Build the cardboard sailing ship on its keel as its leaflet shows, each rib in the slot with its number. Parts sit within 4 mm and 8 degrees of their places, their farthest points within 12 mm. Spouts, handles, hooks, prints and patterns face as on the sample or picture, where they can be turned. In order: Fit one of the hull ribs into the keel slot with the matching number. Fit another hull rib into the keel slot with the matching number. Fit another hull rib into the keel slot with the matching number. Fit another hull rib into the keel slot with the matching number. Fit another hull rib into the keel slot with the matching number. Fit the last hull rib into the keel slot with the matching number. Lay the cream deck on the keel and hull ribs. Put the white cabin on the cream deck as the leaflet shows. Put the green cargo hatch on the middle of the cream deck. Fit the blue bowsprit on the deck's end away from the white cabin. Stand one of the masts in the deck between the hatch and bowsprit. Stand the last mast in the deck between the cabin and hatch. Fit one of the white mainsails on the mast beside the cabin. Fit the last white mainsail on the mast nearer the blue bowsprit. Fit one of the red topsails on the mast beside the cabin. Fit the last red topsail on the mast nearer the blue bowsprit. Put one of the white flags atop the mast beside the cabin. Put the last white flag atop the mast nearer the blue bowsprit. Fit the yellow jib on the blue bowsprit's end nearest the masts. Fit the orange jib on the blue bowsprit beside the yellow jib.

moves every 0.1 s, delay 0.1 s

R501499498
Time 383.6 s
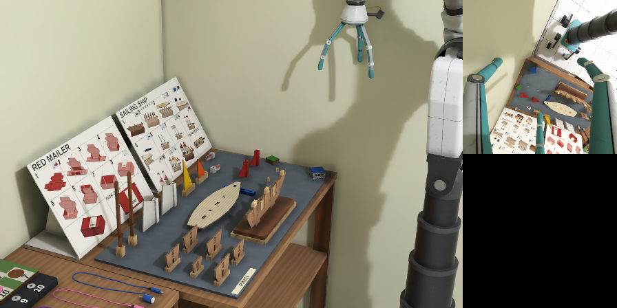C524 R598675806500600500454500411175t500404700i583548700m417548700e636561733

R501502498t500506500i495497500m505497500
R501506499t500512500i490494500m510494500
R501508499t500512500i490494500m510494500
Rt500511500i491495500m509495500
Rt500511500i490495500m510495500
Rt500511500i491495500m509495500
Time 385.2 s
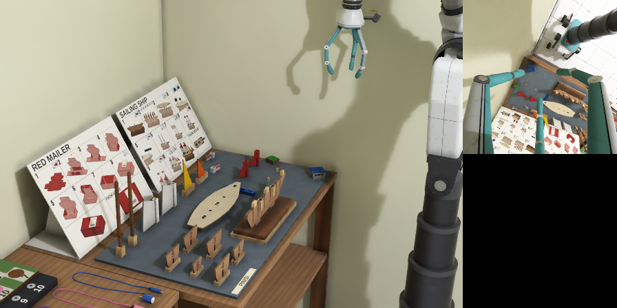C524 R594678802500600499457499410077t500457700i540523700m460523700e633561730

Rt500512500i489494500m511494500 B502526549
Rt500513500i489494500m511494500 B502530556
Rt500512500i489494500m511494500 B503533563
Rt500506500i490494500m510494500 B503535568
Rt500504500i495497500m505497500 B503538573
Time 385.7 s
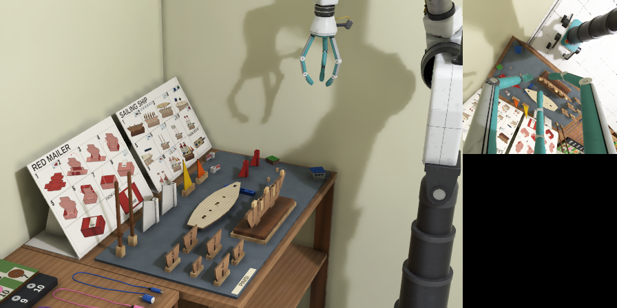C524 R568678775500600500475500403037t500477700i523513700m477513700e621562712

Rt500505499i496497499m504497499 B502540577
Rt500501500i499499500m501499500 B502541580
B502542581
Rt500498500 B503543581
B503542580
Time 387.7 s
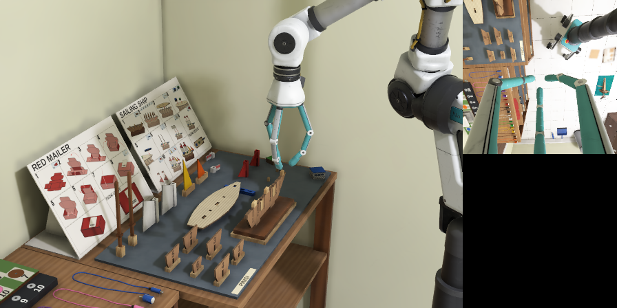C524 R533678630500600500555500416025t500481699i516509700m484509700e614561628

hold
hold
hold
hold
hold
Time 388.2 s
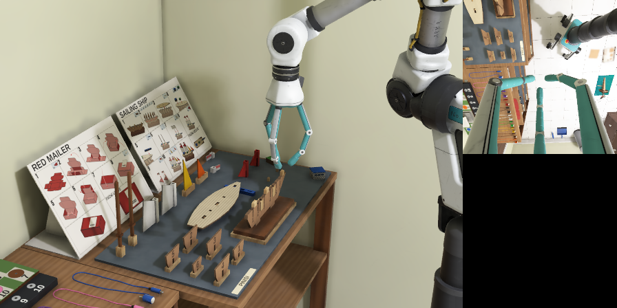C524 R533678631500600500555500416025t500481699i516509700m484509700e614561628

hold
R498499507500497500500t500501500
R493499517500494500500
R485502534500489500500
R479507548500485500500
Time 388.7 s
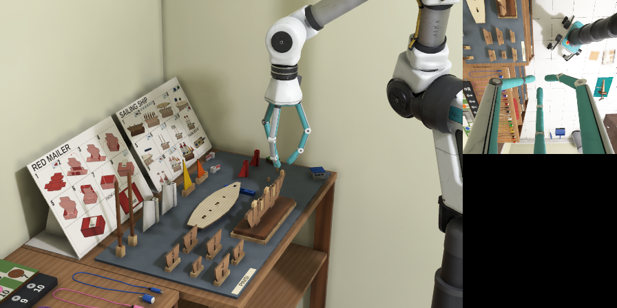C524 R531678633500600500558500418025t500482699i516509700m484509700e613561629

R475519556500483500500
R475532557500482500500e446498532
R476542553500483501500e442507518
R478548550501484501500e440513509
R479550548501485501500e438515519
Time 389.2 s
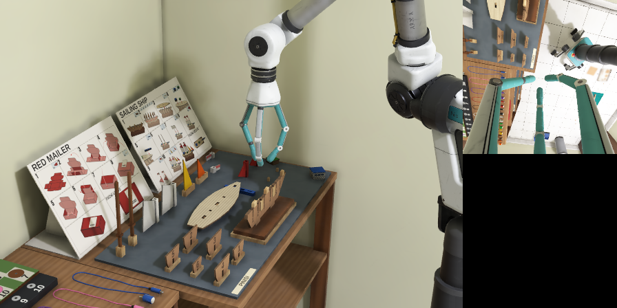C524 R521689655501600499575499434024t500482699i516509700m484509700e594558642

R480551548502485501500
R480552549501485501500
R480551548501485501500
R483544541500487501500
R487534532501489501500
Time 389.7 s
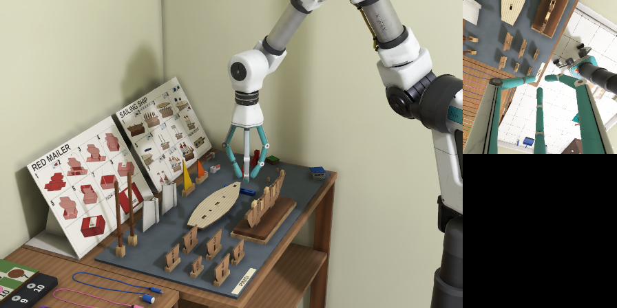C524 R512710675501600499587499452024t500482699i516509700m484509700e570565656

R493521519
hold
hold
hold
hold
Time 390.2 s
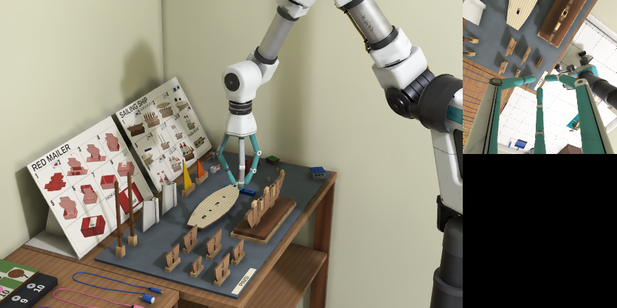C524 R509717681500600500591500458024t500482699i516509700m484509700e561569665

hold
hold
hold
R502497500
hold
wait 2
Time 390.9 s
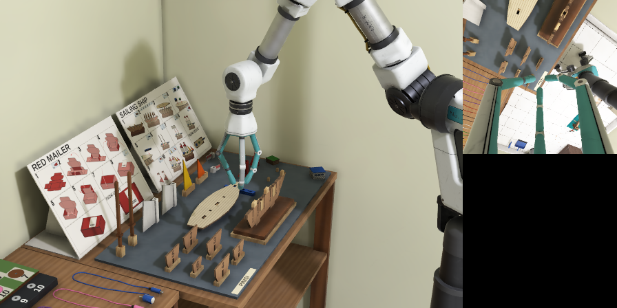C524 R509717681500600500591500458024t500482699i516509700m484509700e561569665

hold
R502500499
R502505499e497508505
R502512499e497515505
R502520500e497523504
R501527500e495529503
R501533500e492533504
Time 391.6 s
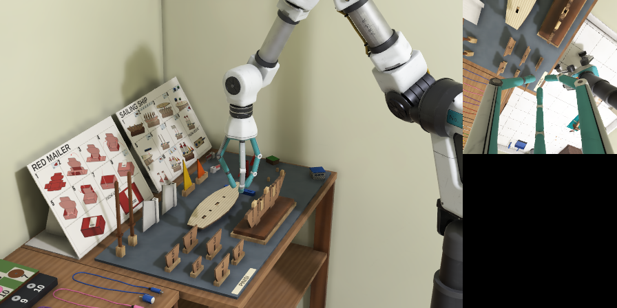C524 R509721681500600500591500458024t500482699i516509700m484509700e561572666

R501532499e492533504
R502530500e494531503
R502527500e495530502
R502527500e495529502
R501526499e495529502
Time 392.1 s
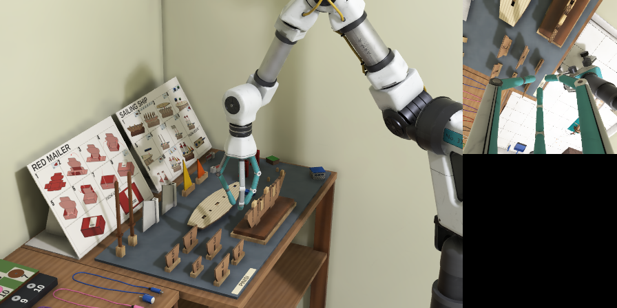C524 R509734681500600500591500458024t500482699i516509700m484509700e559584666

R501526499e495529502
R501526499e495529501
R502526500e495529502
R502526500e495529502
R502526500e495529502
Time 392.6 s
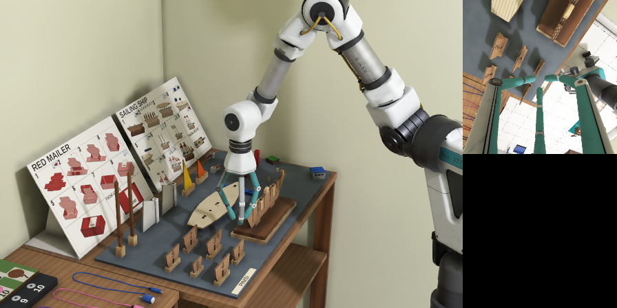C524 R509745681500600500591500458024t500482699i516509700m484509700e558595666

R502525500e495528502
R501521499e497526501
R501515499e500521500
Re500514500
R502502500
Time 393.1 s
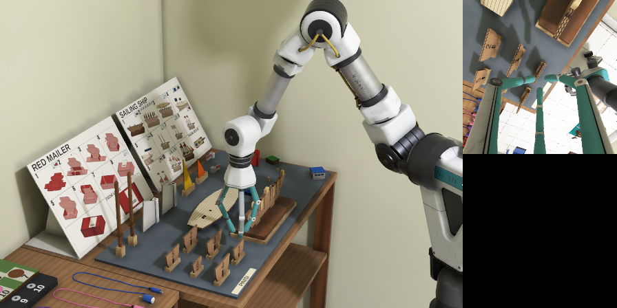C524 R509755681500600500591500458024t500482699i516509700m484509700e559605666

hold
hold
hold
R501500500
R501504502500499500500
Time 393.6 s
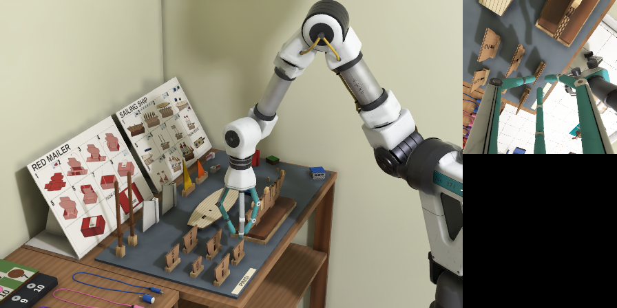C524 R509756681500600500591500458024t500482699i516509700m484509700e559606666

R500509504
R500517504
R500523503
R501522501500499501500
R502519500t500502500i497498500m503498500
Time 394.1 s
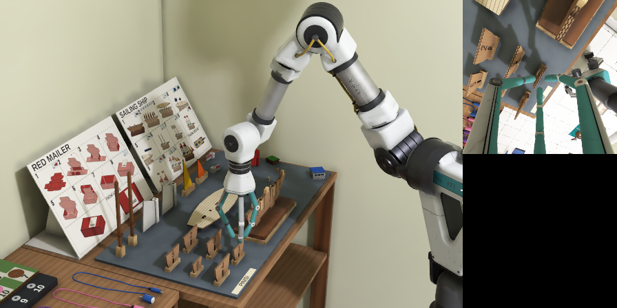C524 R509760683500600500591500459024t500482699i516509700m484509700e556609669

R502513499t500503499i495497498m505497498
R502509499t500508497i489494496m511494496
Rt500504500i497498500m503498500
Ri499500502m501500502
Rt500495502i500500502m500500502
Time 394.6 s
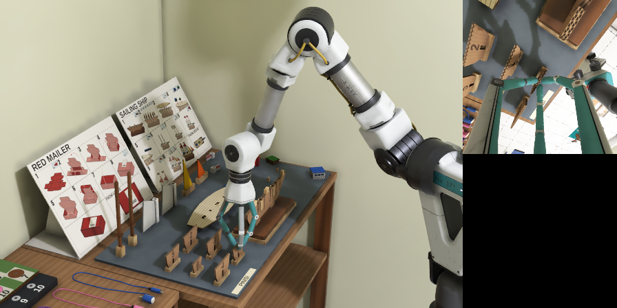C524 R509767683500600500592500460008t500488698i508505697m492505697e552612673

R501499500i497498501m503498501
Ri496497500m504497500
Ri495497500m505497500
Ri495497500m505497500
Rt500506498i493496497m507496497
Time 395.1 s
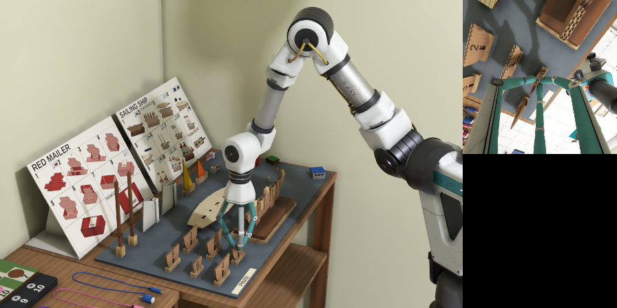C524 R509767683500600500592500460008t500483700i506503700m494503700e552612673

Rt500513496i486492493m514492493
Rt500516495i480489490m520489490
hold
R501497500
R501489500
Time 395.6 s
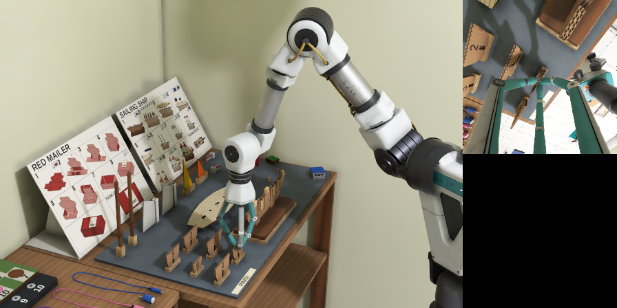C524 R509767683500600500592500460001t500489698i504502699m496502699e552612673

R501477500
R502459501500497500500
R503444504500493499500
R505436510500484498500e537476476
R507436516501476497500e533481472
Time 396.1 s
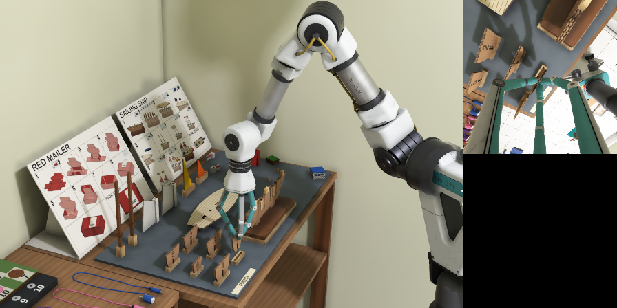C524 R509756683500600500593500462001t500489698i504502699m496502699e559607669

R508449521501470497500e522489476
R507465523501466497500e511495484
R508481524501464497500e500501492
R508492524501463497500e494503496
R508497524502463497500e491505499
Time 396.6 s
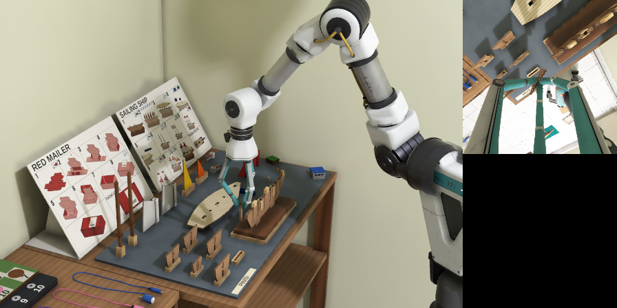C524 R512738691503600502600497502001t500489698i504502699m496502699e569601660

R508498524502463497500e490505500
R508499524502463497500e490505500
R508499525502464497500e490505501
R508499525502464497500e491505501
R509499524502463497500e492505502
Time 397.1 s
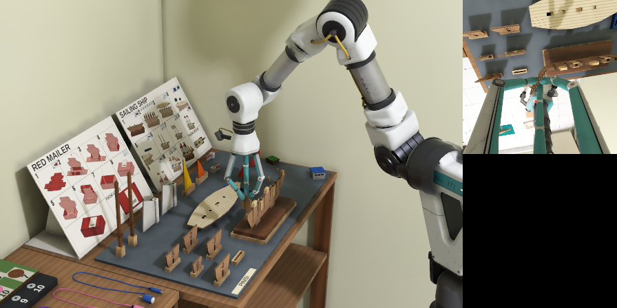C524 R515737701505600506586492551001t500489698i504502699m496502699e567602659

R509499524502463497500e492504503
R509501522501465497500e494503509
R507506519501471497500
R506511514501478498500
R504509509501486499500
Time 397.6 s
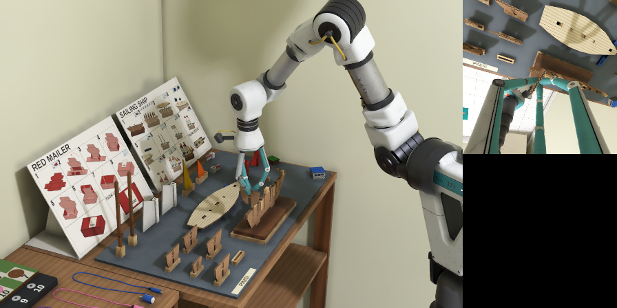C524 R517738711506599511551488585001t500489698i504502699m496502699e566603661

hold
hold
hold
hold
R503502501499500500500
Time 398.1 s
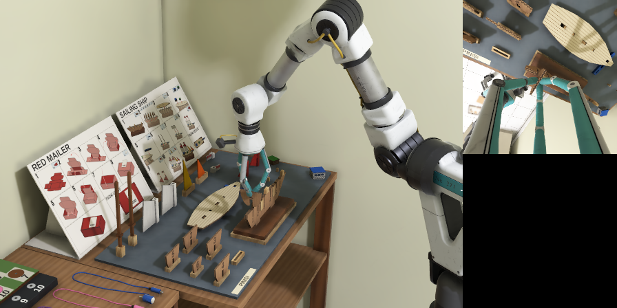C524 R518741714505599512540487591001t500489698i504502699m496502699e566603664

R504504502499500501500
R505506502
R504505501499500501500
R502504500
R501504500
